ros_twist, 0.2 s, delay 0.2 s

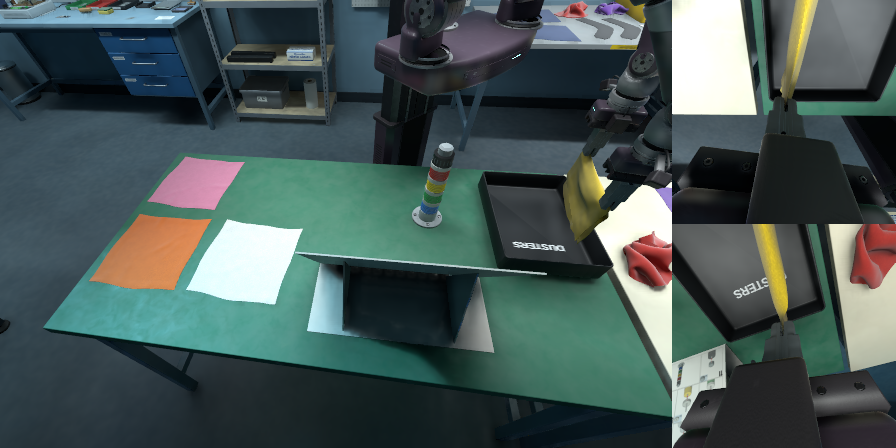R 547 -75 1008, 1 0 -100, 81 59 1, 2. L 426 93 1003, 0 0 -100, -81 -59 0, 2. Base. Camera 598 -818 1503, -55 35 -76, 57 82 -4

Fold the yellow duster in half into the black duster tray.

right_twist: {linear: {x: 0.024, y: 0.035, z: -0.049}, angular: {x: -0.01, y: 0.00, z: 0.23}}
right_gripper: {position: 0.001}
left_twist: {linear: {x: -0.014, y: -0.002, z: -0.051}, angular: {x: -0.02, y: -0.01, z: 0.26}}
left_gripper: {position: 0.000}
cmd_vel: {linear: {x: 0.000, y: 0.000}, angular: {z: 0.00}}
